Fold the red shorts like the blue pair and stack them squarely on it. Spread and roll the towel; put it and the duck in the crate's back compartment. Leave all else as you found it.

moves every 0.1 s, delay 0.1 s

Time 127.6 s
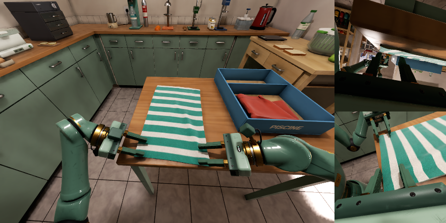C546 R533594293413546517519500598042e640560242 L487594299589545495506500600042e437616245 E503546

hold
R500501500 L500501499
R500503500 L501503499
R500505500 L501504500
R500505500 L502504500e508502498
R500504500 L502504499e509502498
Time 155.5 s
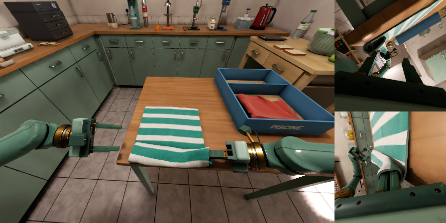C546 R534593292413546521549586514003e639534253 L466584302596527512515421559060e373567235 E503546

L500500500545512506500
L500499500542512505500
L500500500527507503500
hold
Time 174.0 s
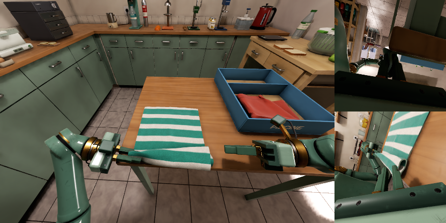C546 R550583292408534522540574554011e645543227 L484594290594535495505500600010e445618234 E503546

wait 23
R496497501506497502506e499499506
R492493502511494504513e500500509
R491492502513493505500e499509508
R491490501515493506506e491566487 Le499501501
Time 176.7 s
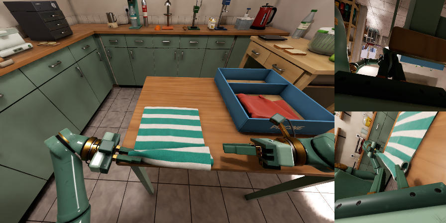C546 R549582293407531520536571561024e644543229 L484594290594535495505500600010e444618234 E503546

R492486502518492509500e488574485
R496481504522493512507
R504481506525496513500
R513481510528500512508
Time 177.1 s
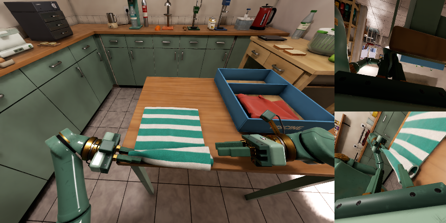C546 R541579291404526508523564573037e643552235 L485595290594535495505500600010e445618234 E503546

R521479511530503511500
R524479509530505508507
R522481507527505505500
R512484503522502503508
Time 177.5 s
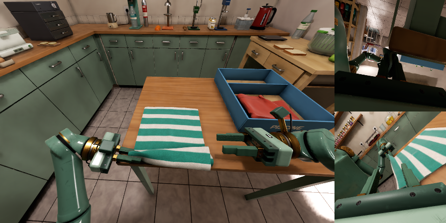C546 R546572293402512515519540590052e640568224 L484595290594535495505500600010e444618234 E503546

R501484501517499502500e491522495 L499500500
R498485500518498501500e488526499
R499490499531498497500e484531498
R500496499545497494500
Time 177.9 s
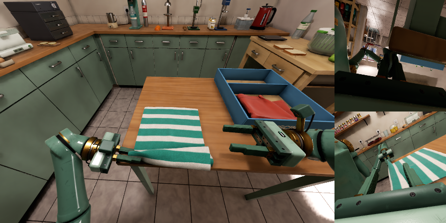C546 R546567293402507516517508598060e635578223 L484595290594535495505500600010e444618234 E503546

R500499500552496492500
R500499500554496491500
R500499500554496491500e473534504
R500500499554496492500
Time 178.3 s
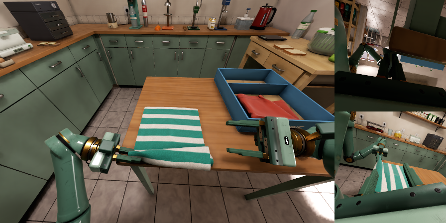C546 R546566293402507516507435576060e625593223 L484594290594535495505500600010e444618234 E503546

R499500500554496492500
R499500500554497491500
R500500500554497491500
R500499499554496491500
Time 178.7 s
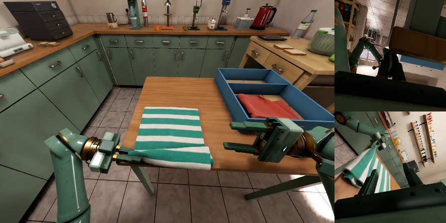C546 R546566293402507516494400507060e613603225 L484594290594535495505500600010e444618234 E503546

R500499499553496491500e472518511
R500499500554496491500
R499500500554496491500e469516513
R499500500554496491500
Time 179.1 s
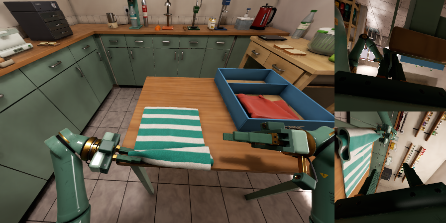C546 R546566293401507516485427434060e601610230 L484594290594535495505500600010e444618234 E503546

R500500500553497491500e471511513
R500500500553497491500
R500500499554496491500e471507514
R500499499554496491500
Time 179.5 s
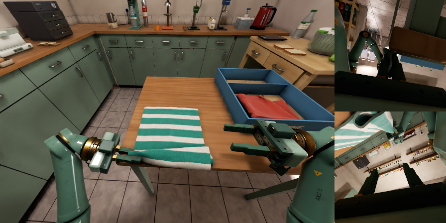C546 R546566293401507516484498401060e588614235 L484594290594535495505500600010e444618234 E503546

R499499500553497491500e473504515
R499500500553497491500
R500500500553496491500e491501506
R500499500554496490500e500499501
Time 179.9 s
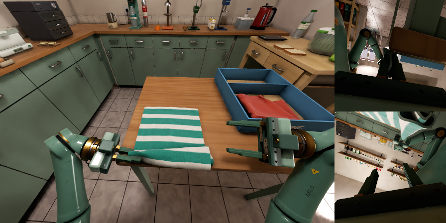C546 R546566293401507516493570429060e580616240 L484594290594535495505500600010e444618234 E503546

R500499499553497491500e501499500
R499500499554496491500e499501500
R500500500554496491500e499501500
R500499500554496491500e499500500
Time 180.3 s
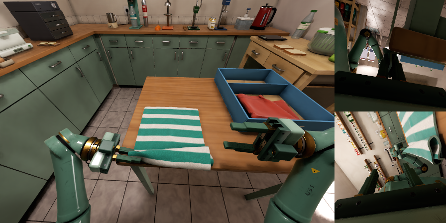C546 R546566293402507516507600500060e580616240 L484594290594535495505500600010e444618234 E503546

R500499499554496491500e498500500
R500500499554496491500e501501498
R500500500554496491500e502501498
R499501499551496492503e497501501
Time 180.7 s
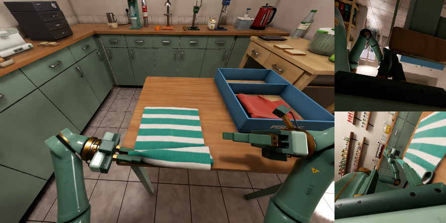C546 R546566293402507516517569571060e580616240 L484594290594535495505500600010e444618234 E503546

R497504499535497493500
R495508498518498493503
R494510498509499493500
R493510497507499494503
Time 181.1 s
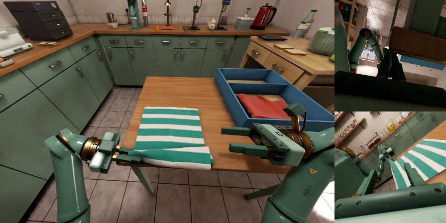C546 R544569293402512515519537591066e577616240 L484594290594535495505500600010e444618234 E503546

R493510498506498494500
R493510498506498494504
R494510498507498494500
R493511497507498494503
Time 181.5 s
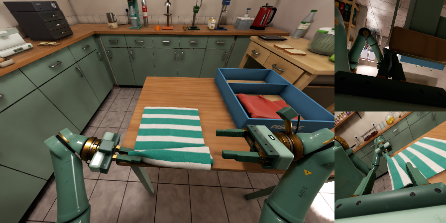C546 R541574292403519514519527595073e575616239 L484594290594535495505500600010e444618234 E503546

R493511498507498494500
R493510498507498493503
R494510498507498493500
R494510497507497494503
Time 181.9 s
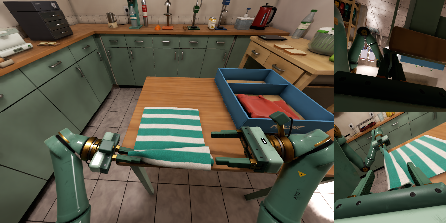C546 R539578291405526514518515597079e574617237 L484594290594535495505500600010e444618234 E503546

R493510497507497494500
R493510498507497494504
R494511498506497494500
R494510498506497494500
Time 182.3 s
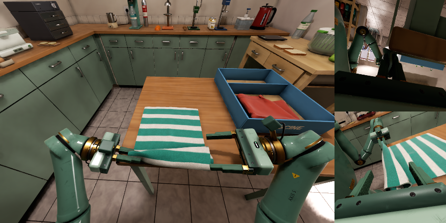C546 R536583290406533512514504599086e572617236 L484594290594535495505500600010e444618234 E503546

R496506498504498496500
hold
hold
hold
R498503502500500500503
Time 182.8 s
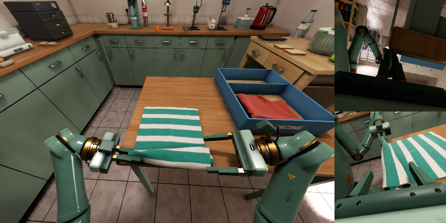C546 R535585290407536512512500599086e571617236 L484594290594535495505500600010e444618234 E503546

R495508503500500499507
R494510503
R495509502500500499500
R497509501
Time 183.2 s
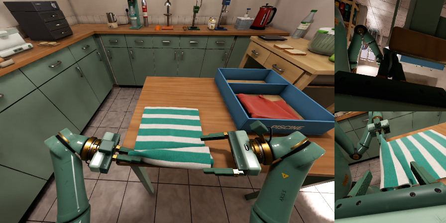C546 R533588291408537512512500599093e567618234 L484594290594535495505500600010e444618234 E503546

R497509500
R497508500
R498508500
R499508500
